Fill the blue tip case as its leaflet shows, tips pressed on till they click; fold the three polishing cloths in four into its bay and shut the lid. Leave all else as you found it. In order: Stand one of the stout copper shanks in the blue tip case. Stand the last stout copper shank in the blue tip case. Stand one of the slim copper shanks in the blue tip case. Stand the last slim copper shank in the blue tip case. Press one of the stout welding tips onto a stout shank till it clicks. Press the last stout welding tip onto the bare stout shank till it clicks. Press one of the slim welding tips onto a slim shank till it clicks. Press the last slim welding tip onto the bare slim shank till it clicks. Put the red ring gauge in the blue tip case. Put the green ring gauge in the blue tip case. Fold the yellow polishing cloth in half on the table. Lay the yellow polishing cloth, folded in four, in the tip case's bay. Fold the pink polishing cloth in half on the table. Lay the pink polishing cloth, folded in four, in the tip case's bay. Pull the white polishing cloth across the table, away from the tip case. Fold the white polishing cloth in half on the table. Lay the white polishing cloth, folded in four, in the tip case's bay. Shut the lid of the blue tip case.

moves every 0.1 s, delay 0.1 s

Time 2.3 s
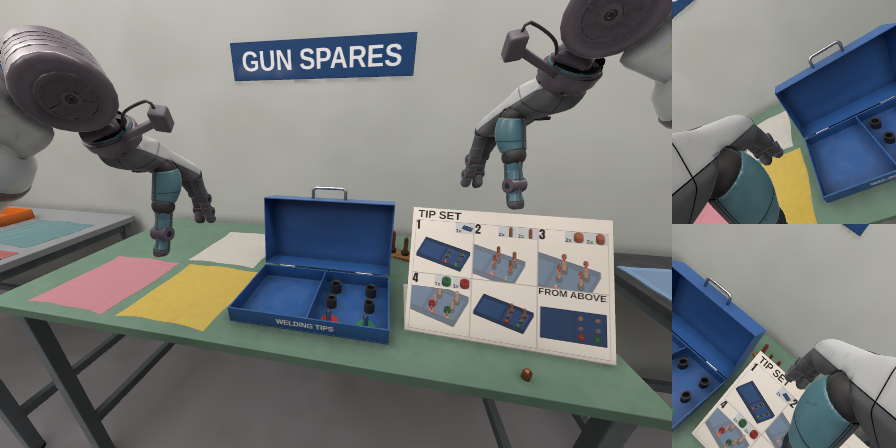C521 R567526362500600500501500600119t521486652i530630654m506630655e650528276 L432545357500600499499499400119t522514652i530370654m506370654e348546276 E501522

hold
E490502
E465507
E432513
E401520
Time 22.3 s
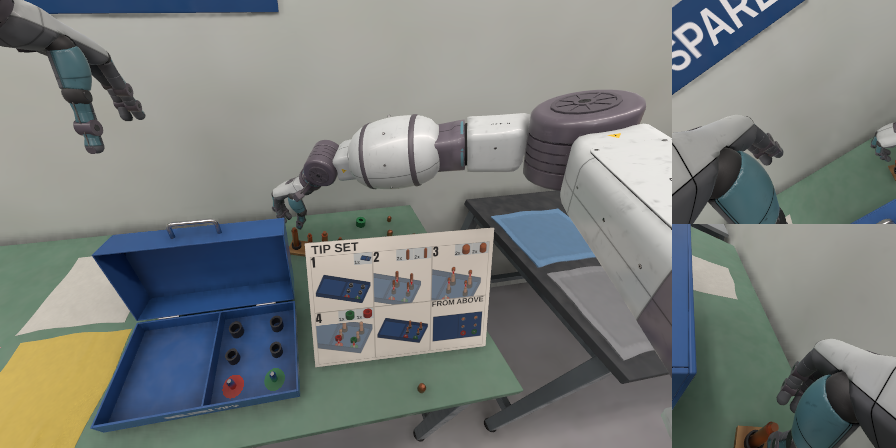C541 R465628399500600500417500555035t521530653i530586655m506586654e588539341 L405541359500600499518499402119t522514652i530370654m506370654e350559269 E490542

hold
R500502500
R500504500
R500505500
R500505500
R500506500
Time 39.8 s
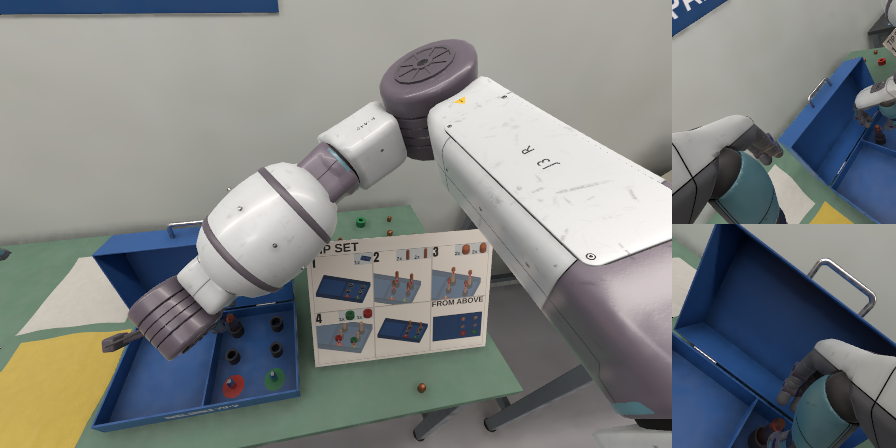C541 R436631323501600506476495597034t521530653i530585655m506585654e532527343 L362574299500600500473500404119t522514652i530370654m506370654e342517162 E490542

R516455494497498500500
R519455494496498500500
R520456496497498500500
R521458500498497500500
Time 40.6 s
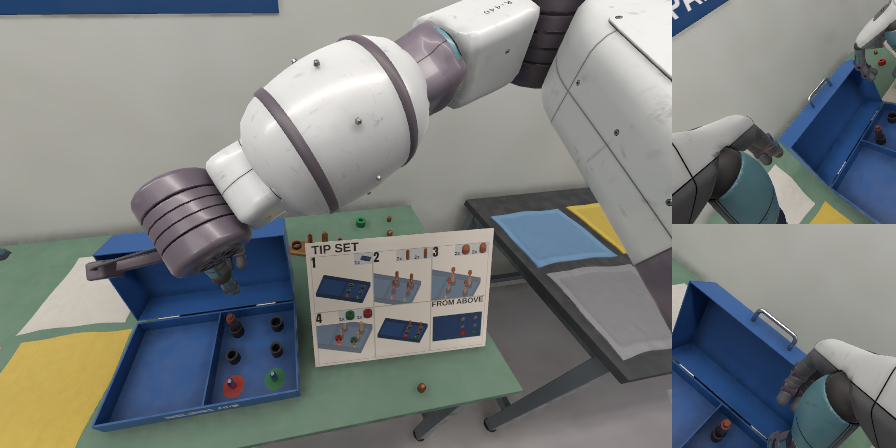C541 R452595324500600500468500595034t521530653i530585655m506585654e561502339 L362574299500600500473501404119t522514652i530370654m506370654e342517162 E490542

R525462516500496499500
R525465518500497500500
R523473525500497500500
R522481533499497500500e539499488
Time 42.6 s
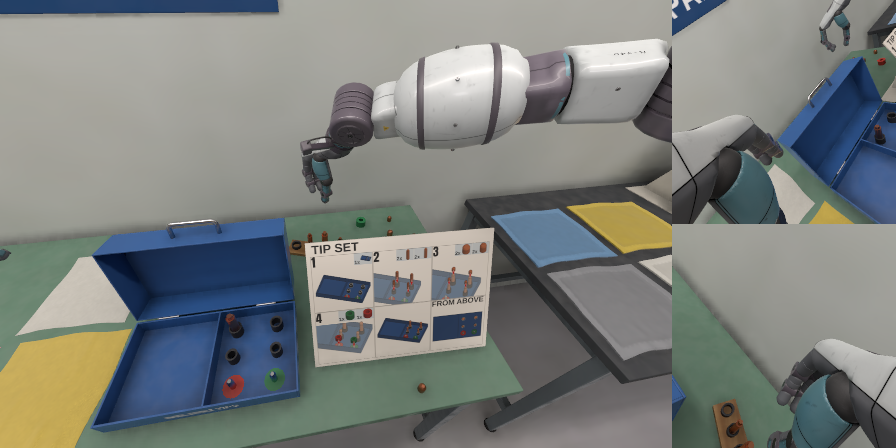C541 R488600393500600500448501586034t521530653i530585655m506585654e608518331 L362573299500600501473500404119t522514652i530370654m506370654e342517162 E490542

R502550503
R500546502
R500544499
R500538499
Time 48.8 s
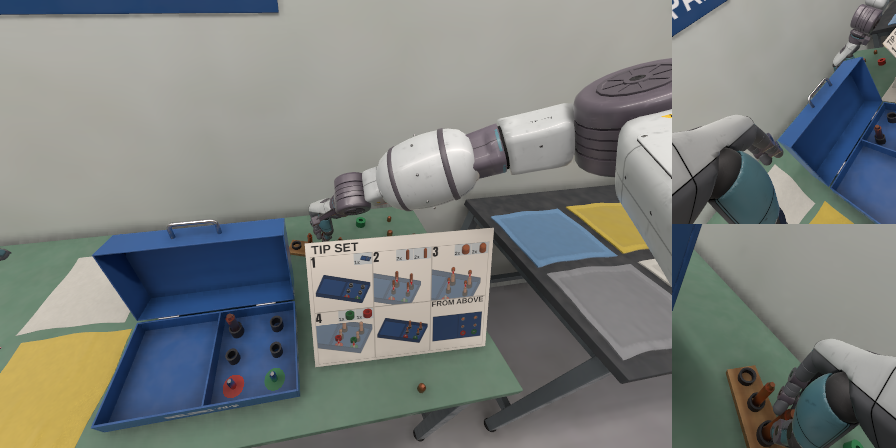C541 R489641394500600500448500585008t522543653i530569654m505574655e599531337 L362574299500600500473500404119t522514652i530370654m506370654e342517162 E490542

R500494500
R500493500
R500493500
R500493500
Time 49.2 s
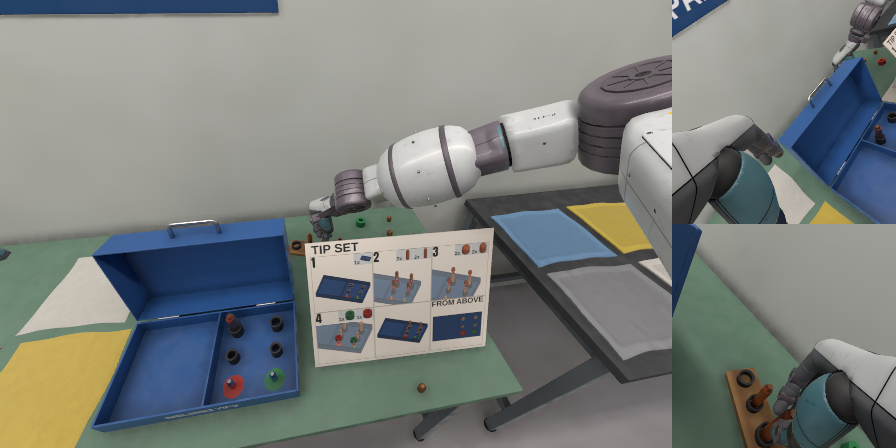C541 R489639394500600500448500585008t522543653i530569654m505574655e599530337 L362573299500600500473500404119t522514652i530370654m506370654e342517162 E490542

R500493500t500515495i499492497m501492496e498492500
R500494500500500499500t501517495i499491497m501491496
R500494500t501519494i499490497m501490496
R500493500
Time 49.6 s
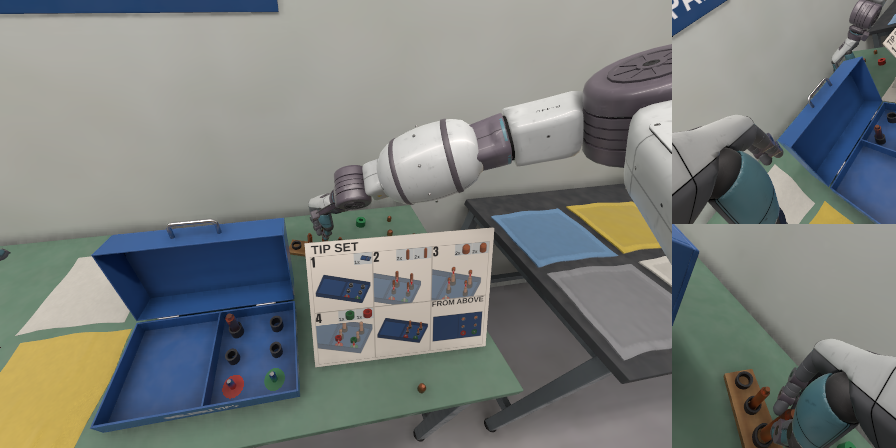C541 R489636394501600500448500585008t522543653i530569654m505574655e599527337 L362573299500600500473500404119t522514652i530370654m506370654e342517162 E490542

R500494500i500490496
Rt501518494
hold
hold
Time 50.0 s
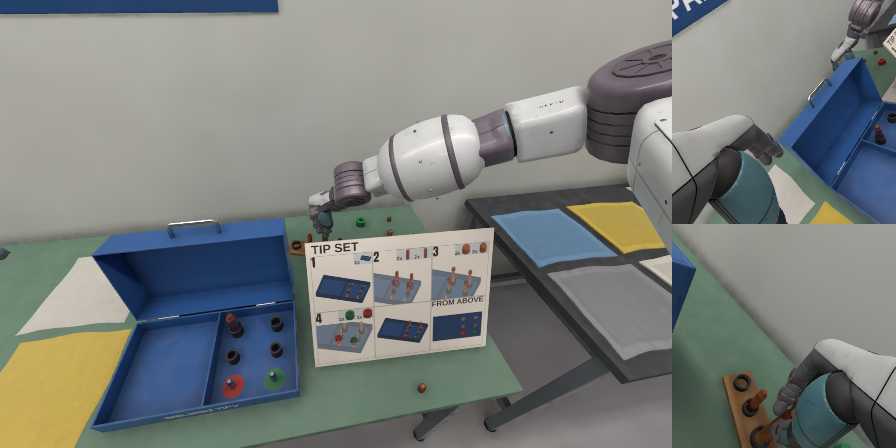C541 R489634394501600500448500585007t522543653i530568654m505574655e599525336 L362573299500600500473500404119t522514652i530370654m506370654e342517162 E490542

R500495500
R500488500
R500477500500500501500
R500468499
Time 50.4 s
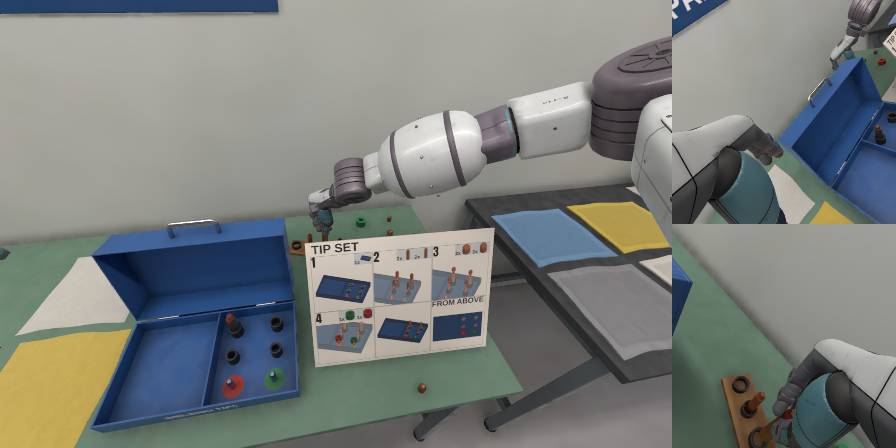C541 R489631394500600500448500585007t522544653i531568654m505574655e599524336 L362573299500600500473500404119t522514652i530370654m506370654e342517161 E490542

R500460499500501500500
R500455500500501500500e504472492
R499453500e504470491
R499453500500501500500i499493497m501489495e503473492
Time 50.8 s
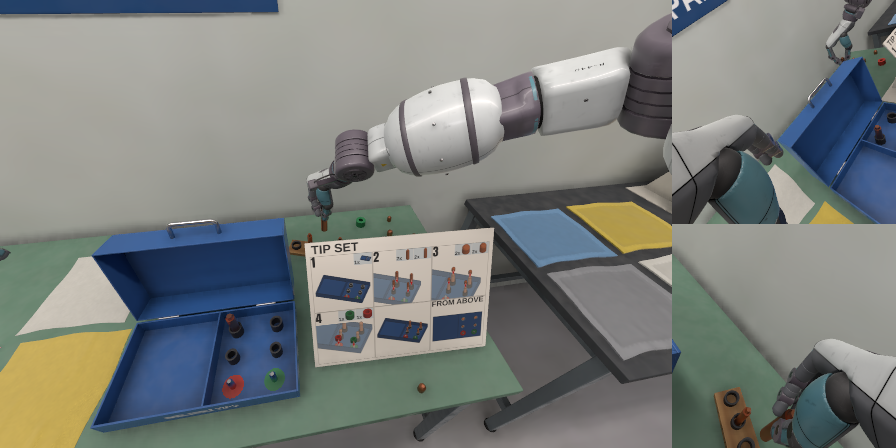C541 R489612394499600500449499586007t522544653i531568654m505574655e602512332 L362573299500600500473500404119t522514652i530370654m506370654e342517162 E490542

R500454500e504475491 Le500498500
R500453500e502473490
R501455499499501499500e503477490
R500452500e503478490
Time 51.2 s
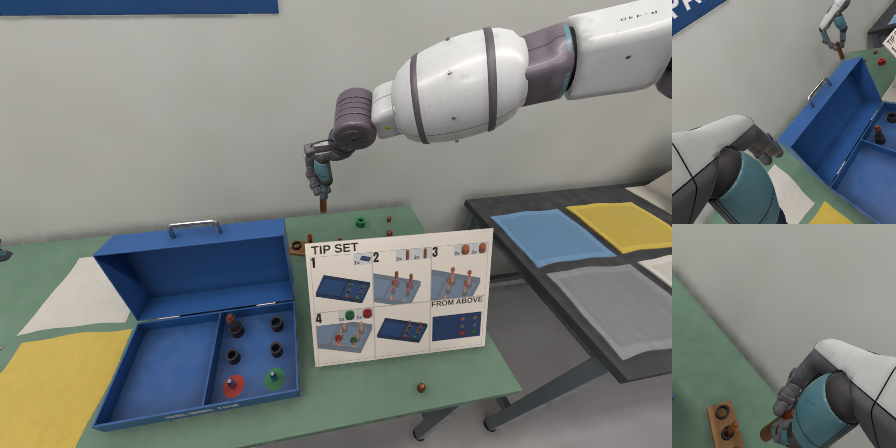C541 R489592394500600500450500587007t522544653i530568653m505574655e604502328 L362574299500600500473500404119t522514652i530370654m506370654e342517162 E490542

R500453500500501500500e503480490
R499451500e502477489
R499461493500501499500
R496464487500502500500
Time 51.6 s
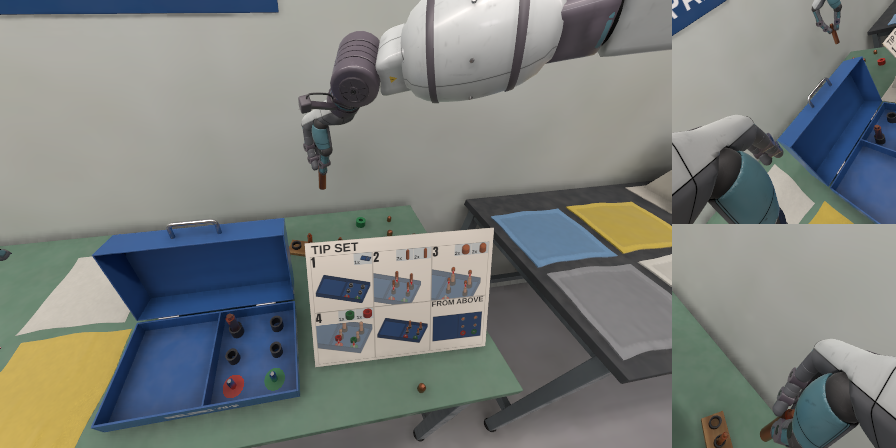C541 R489573393500600501451499587007t522544653i530568653m505574655e605493324 L362574299500600500473500404119t522514652i530370654m506370654e342517162 E490542

R492476475499502500500
R489484464500502500500
R488488458500503499500e497481491
R487489456500503500500e495481491
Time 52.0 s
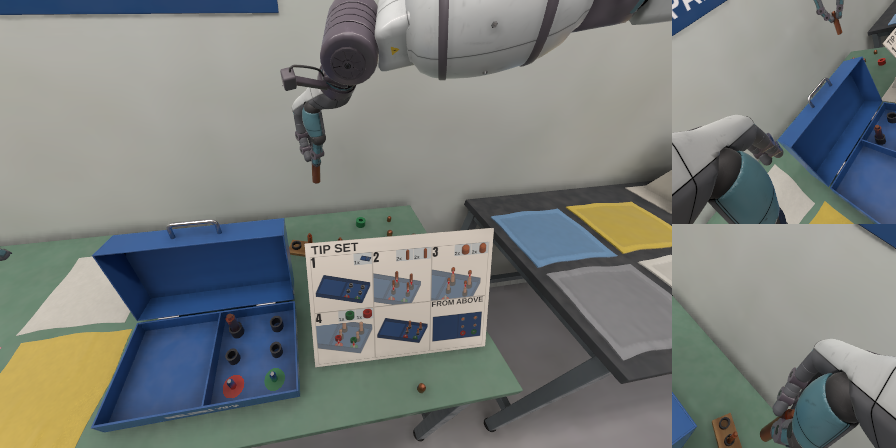C541 R486566382499600500454499589007t522544653i530568653m505574655e606489321 L362574299500600500473500404119t522514652i530370654m506370654e342517162 E490542

R487490456500503500500e494482492
R487492456499503499500e495493499
R487494457499503499500e495501504
R486500458499503500500e490499504
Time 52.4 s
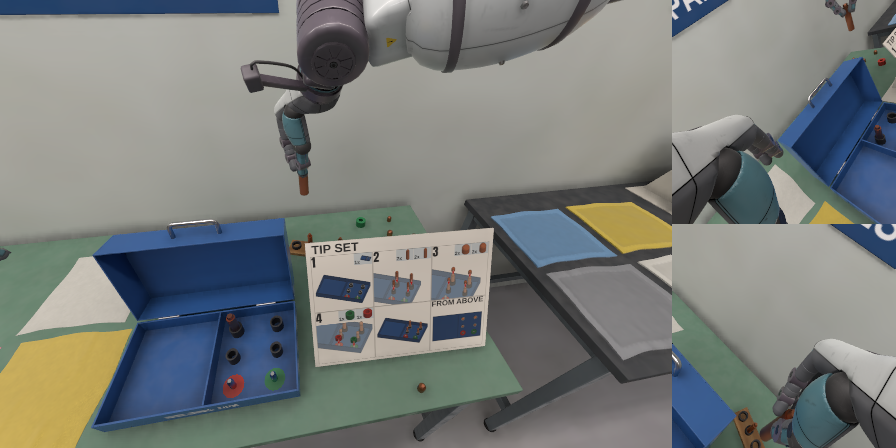C541 R481562363500600501458499591007t522544653i530568653m505574655e604483319 L362574299500600500473500404119t522514652i530370654m506370654e342517162 E490542

R484505459499503500500e483492503
R482508459499503500500e477488503
R480509458500502500500
R481510458500502499500i499493498m501488494
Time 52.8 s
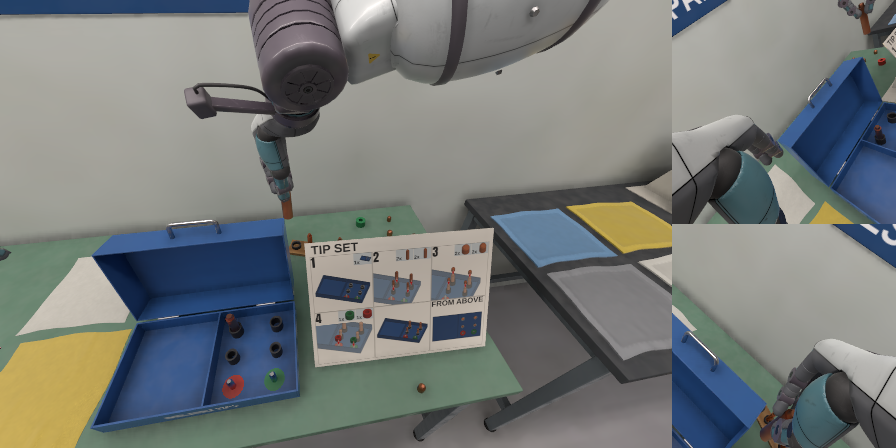C541 R474565345499600500462500593007t522544653i530568653m505574655e598480320 L362573299500600500473500404119t522514652i530370654m506370654e342517162 E490542

R482511459499503499500
R482511461499503500500e466489504
R483514464500502500500e465490504
R486519469500502500500e466496506
